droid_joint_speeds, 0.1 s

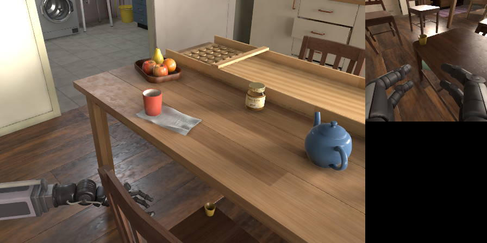R joints -3 3 8 0 -29 91, 755 41 505, 87 5 -49, 6 -100 0, 54, tips 18 -35 146, 18 35 146, -18 35 147, -18 -34 147. Torso joints 295. Camera 805 -833 1423, 8 85 -52, 100 -9 0

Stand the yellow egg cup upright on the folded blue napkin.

[0.00, -0.001, 0.000, 0.00, 0.05, 0.00, 0.57, 0.000, 0.000, 0.000, 0.000, 0.000, 0.000, 0.000, 0.000, 0.000, 0.000, 0.000, 0.000, -0.100]
